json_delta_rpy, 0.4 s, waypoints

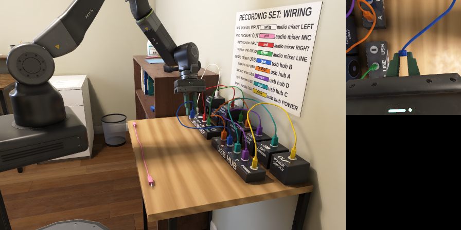R 546 -160 862, -15 -37 -92, -95 31 4, 15. Base. Camera 19 -835 1153, 52 79 -34, 84 -55 0

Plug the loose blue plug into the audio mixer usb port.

{"arm": {"position": {"x": 58.3, "y": -30.4, "z": -21.2}, "rotation": {"roll": -1.7, "pitch": -1.2, "yaw": -0.7}, "grip": 0.00}, "base": {"forward": -0.2, "left": 0.0, "turn_left": 0.0}}
